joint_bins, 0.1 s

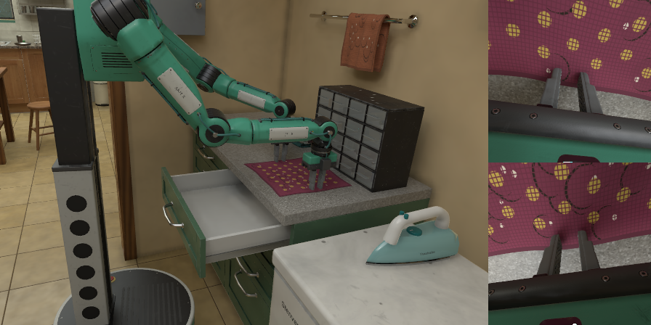R joints 35 -4 3 57 -5 -92 80, 690 -225 927, -1 0 -100, 99 17 -1, 23. L joints 49 8 -68 60 48 -81 -34, 643 37 927, 0 0 -100, -99 -17 0, 23. Torso joints 904. Base. Camera 151 -1316 1485, 23 90 -38, 97 -23 5

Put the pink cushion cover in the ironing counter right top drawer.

128 128 128 128 128 128 128 116 128 128 128 127 128 128 128 116 128 128 128 128
